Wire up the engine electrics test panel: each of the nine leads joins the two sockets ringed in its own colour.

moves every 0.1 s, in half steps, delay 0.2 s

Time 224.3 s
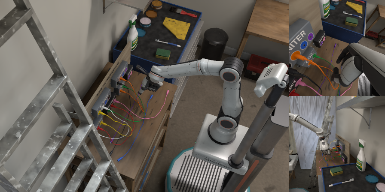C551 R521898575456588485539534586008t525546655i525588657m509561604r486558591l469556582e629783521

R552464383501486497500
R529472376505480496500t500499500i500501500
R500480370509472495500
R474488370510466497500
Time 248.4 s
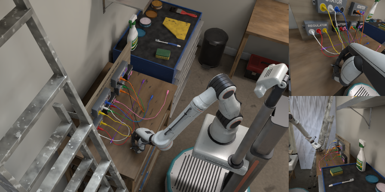C551 R511923495465593486477506597000t525551655i528576657m509564589r485561579l469560572e609788503

R550464573487536493500
R538454574486536496500
R517436574487534498500
R496418575487532498500
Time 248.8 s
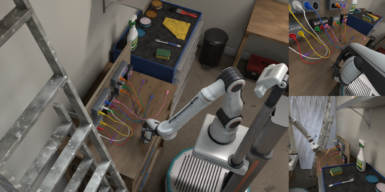C551 R522916510464592486503516599000t525551655i528576657m509564589r485561579l469560572e621784511

R479408567489528497500
R466404565489526499500
R452412563490524501500
R437420561490520503500
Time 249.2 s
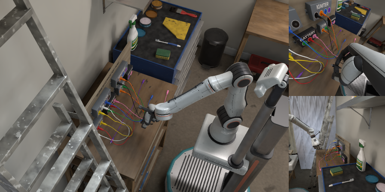C551 R518897524462591485523526594000t525551655i528576657m509564589r485561579l469560572e629782516

R416438560493518504500
R403460557494514506500
R404480549495508506500
R418488540499504504500
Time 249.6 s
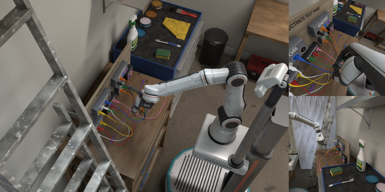C551 R501884537458589483535533588000t525551655i528576657m509564589r485561579l469560572e618784517

R437496528
R460500519501502504500
R478498511
R491496505
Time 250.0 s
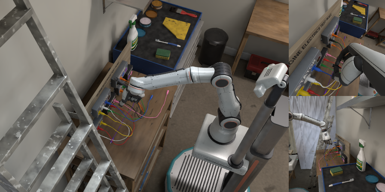C551 R485883544456589484536534587000t525551655i528576657m509564589r485561579l469560572e605788519

Rt501509496i500491495m500501499
Rt501505498i499494497r500501499
R503498501
hold
